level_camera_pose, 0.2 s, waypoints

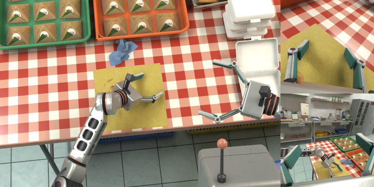R 192 1261 585, -94 7 33, 30 -29 91, 144. L 34 1690 788, 60 58 55, 67 0 -74, 100. Camera 2469, 0 91 41, 100 0 0
R548815396406507533530471591144 L509923447560558555567500426100

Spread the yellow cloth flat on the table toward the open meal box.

L522923449561558554567500425100
